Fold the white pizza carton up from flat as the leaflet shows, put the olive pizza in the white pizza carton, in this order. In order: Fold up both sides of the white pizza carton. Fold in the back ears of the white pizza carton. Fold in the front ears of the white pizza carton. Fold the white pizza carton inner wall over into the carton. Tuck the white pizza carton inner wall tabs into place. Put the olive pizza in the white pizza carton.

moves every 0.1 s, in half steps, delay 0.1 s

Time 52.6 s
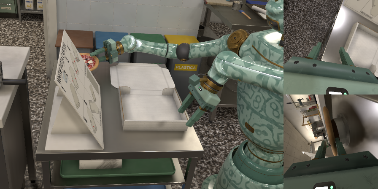C531 R454668599420519443515598511031e570663635 L548650462456590493470493595059e630596423

hold
R500498500500500500495 L503498500
hold
hold
hold
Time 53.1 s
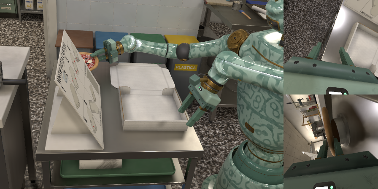C531 R454668599420519443515598511021e570663635 L548650462456590493470493595059e631596423

R503498500500500500495
hold
R501498502500500500495
hold
hold
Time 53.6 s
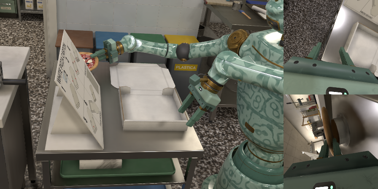C531 R454668599420519443516598511014e570663635 L548650462456590493470493595059e631596423

R502498499501500502496
R502498499501500502496
R500498500500500500505
R501498502
hold
hold
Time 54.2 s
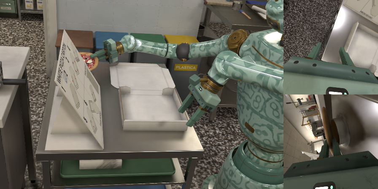C531 R454668599420520443516598512013e570663635 L548650462456590493470493595059e631596423

hold
R503496500500500500505
R504494502
hold
hold
hold
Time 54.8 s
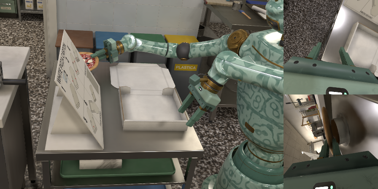C531 R454668600421520443516598512012e570663635 L548650462456590493470493595059e631596423

R503492500
R504486502498500504500
R507478502
R510474502497498503500
R520470504497498503500
R531470505498498504500
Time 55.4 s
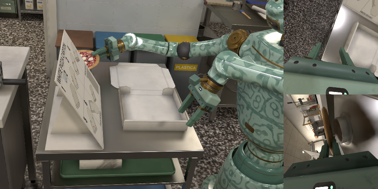C531 R456663600421518442515598511012e572661638 L548650462456590493470493595059e631596423

R545470506498496504500
R558472505497492503500e544500541
R572480506497490503500e553500546
R583486504498490501500e562498550
R590492496498488501500e565500544
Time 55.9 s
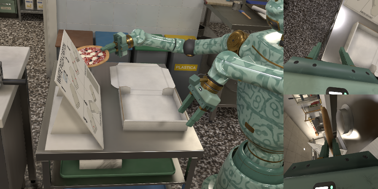C531 R470658602423516438512599511012e585660650 L548650462456590493470493595059e631596423

R592496487498486501500e566506536
R590498475500486500500e559512525
R583500462500484500500
R578500446500484500500
R573500431497484500500
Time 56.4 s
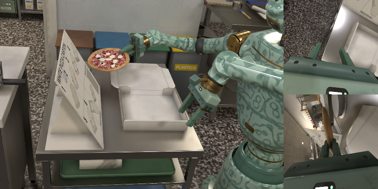C531 R493657595432517429511599513012e599662657 L548650462456590493470493595059e631596423

R568498420498482501500
R563498411500480500500
R561500405500482500500
R561500405500482500500
R559498406500482500500
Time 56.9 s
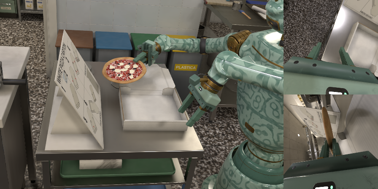C531 R509658573443518420510598515012e599660658 L548650462456590493470493595059e631596423

R559498406500482500500
R559500404500482500500
R559498406500482500500
R554498413500482500500
R548498424500484500500
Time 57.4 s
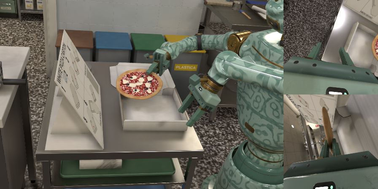C531 R524658548457519412508598518012e589658654 L548650462456590493470493595059e631596423

R540498436498488501500
R532498448498490501500
R524498463498492501500
R514498477
R509498489500498500500
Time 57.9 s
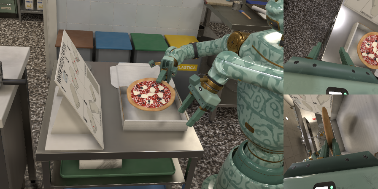C531 R532658534465519408506598519012e584666646 L548650462456590493470493595059e631596423

hold
hold
R500498500497500500500
hold
hold
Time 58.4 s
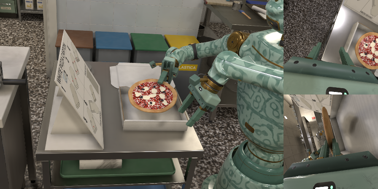C531 R533659533466520408506598518012e584666646 L548650462456590493470493595059e631596423

R500502497504500499500
R499510496513500497500
R496522493520500493500
R495526491523500493500
R496522493519500494500
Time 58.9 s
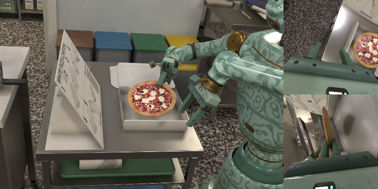C531 R532662532467531411510595529012e580665643 L548650462456590493470493595059e631596423

R498516494512500495530
R500508497506500498500
hold
hold
R501498502500500500526
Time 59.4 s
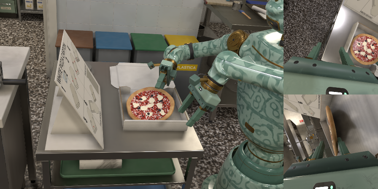C531 R532665531468540414513592537042e578665642 L548650462456590493470493595059e631596423

R500500500502500499500
R500502500504500499511
R500510497515500495500
R500516497525500492500
R499522496534500487500
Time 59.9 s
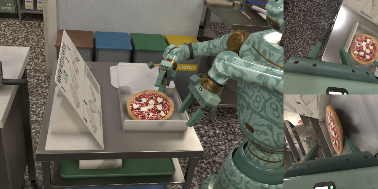C531 R531667531469546417516589544079e574663639 L549650462456590493470493595059e631596423

R499526496541500486500
R499524496541500486500
R499520498539502487500
R500514500529502491500
R501508502519500494500
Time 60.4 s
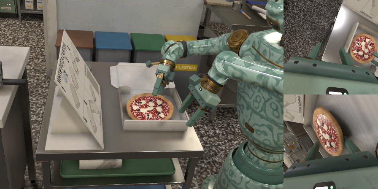C531 R531673530477575438526566570079e562657628 L548650462456590493470493595059e631596423

R501504502510500496500
hold
hold
hold
R502500506504500499500
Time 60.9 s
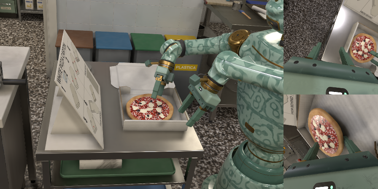C531 R531674530478579443527561574079e561656627 L548650462456590493470493595059e631596423

R505500512512500495500
R507500520518500493500
R509498526522500492500
R511488528522500492500
R510470523516500494500
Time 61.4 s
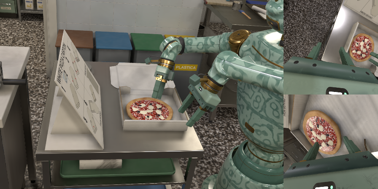C531 R533674535483588456530547583079e558650626 L548650462456590493470493595059e631596423

R507448518510500496500
R505432512
R504418510498500501500
R505410512494500502500
R507404515490500504500
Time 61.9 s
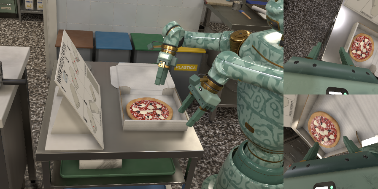C531 R534656538484589458530545584079e555640625 L548650462456590493470493595059e631596423

R506406516487500503500
R505426512487500503500
R504452507491500502500
R503476503
R501490502
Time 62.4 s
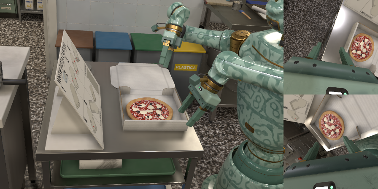C531 R535640541482585451529553580079e555634627 L548650462456590493470493595059e631596423

hold
hold
hold
hold
hold
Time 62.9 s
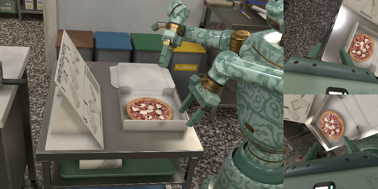C531 R535639541482585451529553580079e555634627 L548650462456590493470493595059e631596423

R500500500
hold
hold
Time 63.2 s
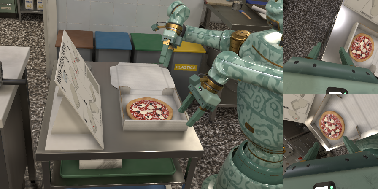C531 R535640541482585451529553580079e555634627 L548650462456590493470493595059e631596423

R501500502
hold
hold
hold
hold
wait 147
done
